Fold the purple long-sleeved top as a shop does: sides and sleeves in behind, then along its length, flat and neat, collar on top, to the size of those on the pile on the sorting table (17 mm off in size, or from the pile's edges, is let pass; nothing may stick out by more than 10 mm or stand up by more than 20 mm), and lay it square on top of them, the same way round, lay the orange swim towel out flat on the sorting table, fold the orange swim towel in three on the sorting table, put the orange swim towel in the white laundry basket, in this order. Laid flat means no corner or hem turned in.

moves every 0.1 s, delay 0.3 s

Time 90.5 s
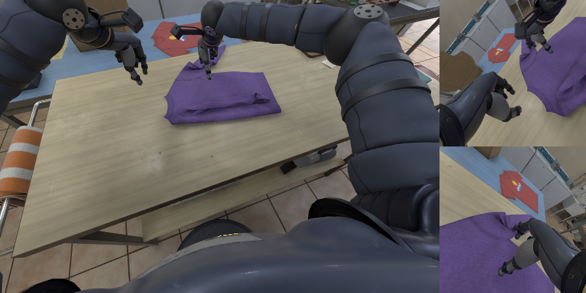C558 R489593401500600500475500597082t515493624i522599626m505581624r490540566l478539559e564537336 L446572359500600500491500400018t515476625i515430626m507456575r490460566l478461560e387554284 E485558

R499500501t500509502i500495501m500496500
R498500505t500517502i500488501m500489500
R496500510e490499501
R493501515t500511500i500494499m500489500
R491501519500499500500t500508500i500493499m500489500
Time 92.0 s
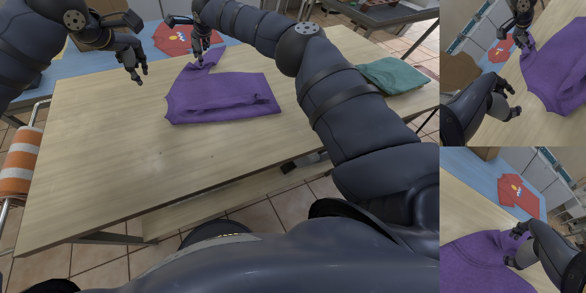C558 R481595419500600499474501597043t515519624i524577625m506577625r490540565l479539559e541544336 L446573359500600500491500400018t515476625i515430626m507456575r490460566l478461560e388554284 E485558

Rt500501500i500499500m500499500r500500501l501500500
Rt500497500r500500501
R500500500t499492500i500504500m500504500l500500501
R500504501t500495500
R500510502
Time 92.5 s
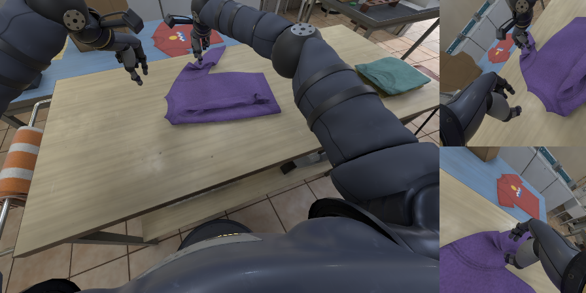C558 R481594420500600500474500597033t516524624i524573625m506573625r490540565l479539558e540544336 L446573359500600500491500400018t515476625i515430626m507456575r490460566l478461560e387554284 E485558

R500516504
R500518506500501501500
R500516504
R500511503
R500506501
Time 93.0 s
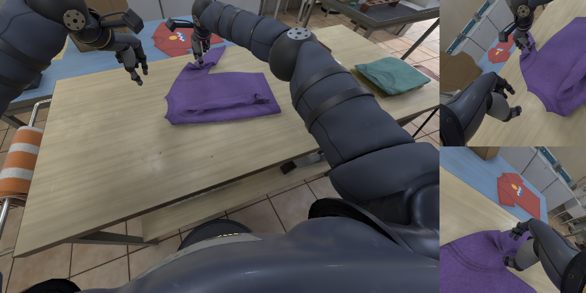C558 R481598421500600500474500597044t515517624i524576625m506577625r490540566l479539559e539546335 L446573359500600500491500400018t515476625i515430626m507456575r490460566l478461560e387554284 E485558

hold
hold
hold
R500500500
R500501500
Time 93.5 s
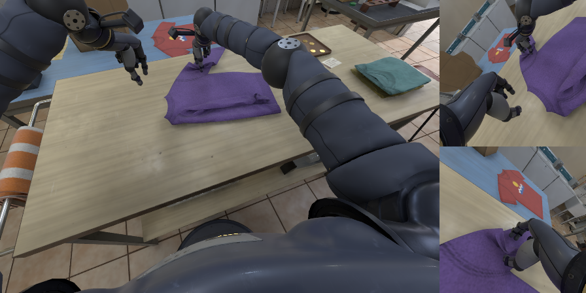C558 R481603422499600500475500597044t515517624i524577625m506577625r490540566l479539559e536550335 L446573359500600500491500400018t515476625i515430626m507456575r490460566l478461560e387554284 E485558

R500502500
R500502500
hold
R500501500
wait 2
Rt500504500i500496500m500497500
R501501499t500505500m500496500
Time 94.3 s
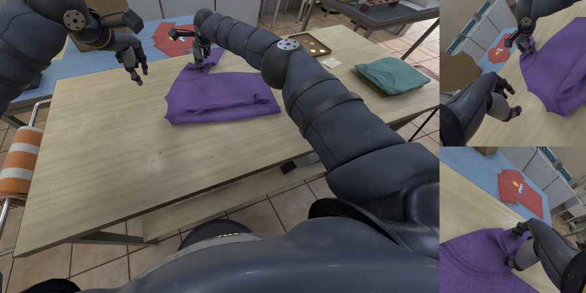C558 R481604423499600500475500597044t515517624i524576625m506577625r490540566l479539559e536550335 L446573359500600500491500400018t515476625i515430626m507456575r490460566l478461560e387554284 E485558

R501502498i500496500
R501502497t500504500i500496500m500496500
R501502497i500496500m500496500
R501502497t500503500i500496500
Rt500503500i500496500m500496500
R501502498i500496500m500496500
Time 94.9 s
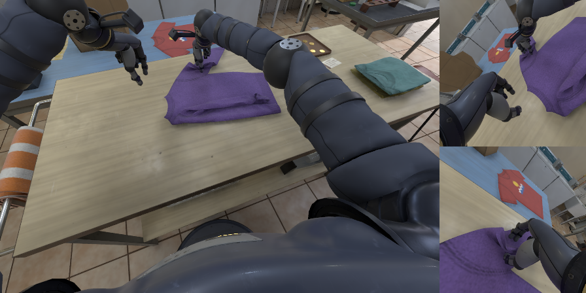C558 R481604422499600500475500597035t515522624i524572625m506573625r490540566l479539559e537550335 L446572359500600500491501400018t515476625i515430626m507456575r490460566l478461560e387554284 E485558

R501502497t500503500i500496500
R501503497i500496500m500496500
R501503497t500502500i500496500
R501503497t500502500i500496500m500496500
R501502497t500502500i500496500m500496500
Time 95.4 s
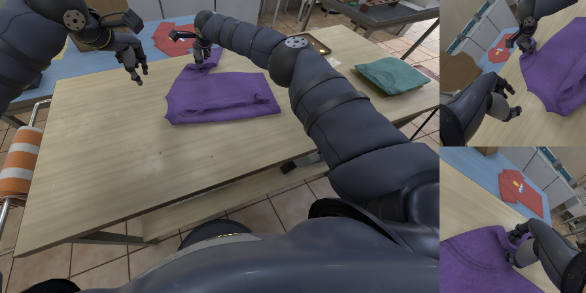C558 R481604421499600500475500597025t515527624i524566625m506567625r490540566l479539559e540550336 L446573359500600500491500400018t515476625i515430626m507456575r490460566l478461560e387554284 E485558

R501502497t500502500i500496500
R501502497t500502500i500496500m500496500
R502502497t500502501i500495500m500496501
Rt500502501i500495500
R501503498t500503501i500495500m500496500
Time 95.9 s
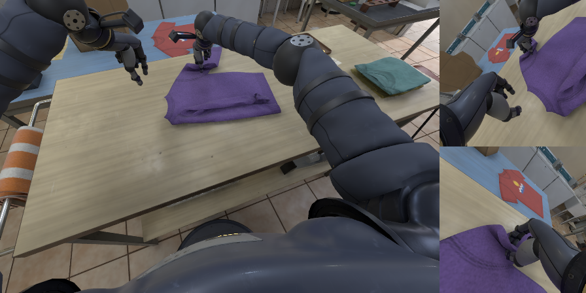C558 R481604419499600500475499597016t515530624i524561625m506562625r490540566l479539559e542549336 L446573359500600500491500400018t515476625i515430626m507456575r490460566l478461560e387554284 E485558

Rt500504500i500495500m500495500
Rt500505500i500495500m500495500
Rt500506500i500495500m500495500
Ri500494499m500495500
Rt500506499m500494499
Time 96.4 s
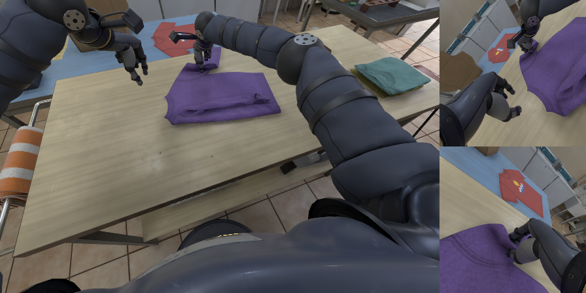C558 R482604418499600500475499597005t515534625i524554626m506555625r490540566l479539559e544549337 L446572359500600501491501400018t515476625i515430626m507456575r490460566l478461560e387554284 E485558

Ri499497499m500498499
Rt501520493i496491496m499492495r500500498l500500499
R500500500t503533485i494484493m498486491r500500497l500500497
R501496497t505542478i492479490m498481488l501500497
R502493494r500500497
R503489492r500500497l501501498
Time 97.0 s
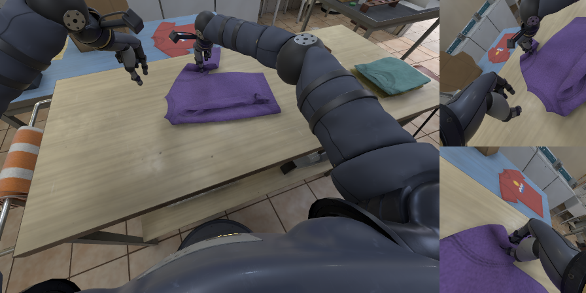C558 R482604418499600500475500597000t515536625i525550626m506551626r490540566l478539559e544549337 L446572359500600501491501400018t515476625i515430626m507456575r490460566l478461560e387554284 E485558

R503486492l501501498
R502490495r500500497l500500498
Rl500500498
Rr500501497l500500498
R499500500l500501498
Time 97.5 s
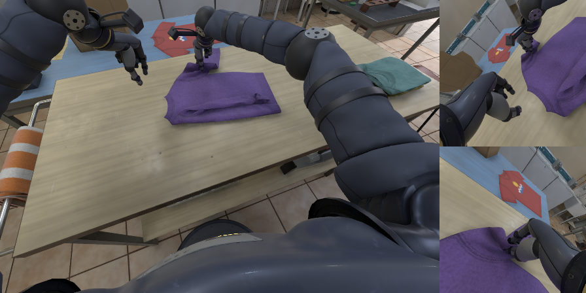C558 R482600415499600500475500597000t515538625i525548625m506551625r490540561l479540555e549546337 L446572359500600500491500400018t515476625i515430626m507456575r490460566l478461560e387554284 E485558

Rr500501498l500501498
hold
Rr499501499l500501499
hold
Rr500501499
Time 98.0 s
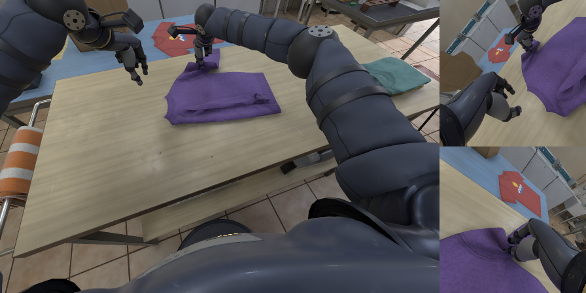C558 R483599415499600500475500597000t515538625i525548625m506551625r490541557l478541552e549545337 L446572359500600500491500400018t515476625i515430626m507456575r490460566l478461560e387554284 E485558

Rr500501499
R501499498
R501497494
R503495488500500499500
R505494481r500501500
R506496478
R507499477e521492499
R507502477e521494498
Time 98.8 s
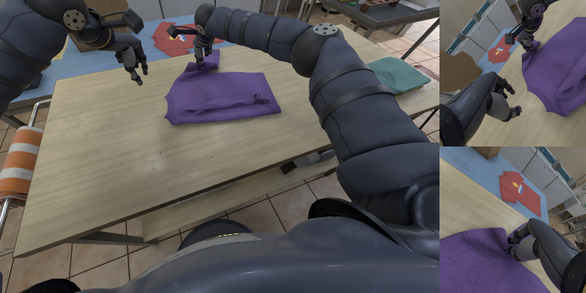C558 R483598412500600500475500597000t515538625i525548625m506551625r490542556l478542551e552544337 L446573359500600500491500400018t515476625i515430626m507456575r490460566l478461560e387554284 E485558

R507505477e519495498
R507508479e517499498
R506508484
R504507490
R502504495
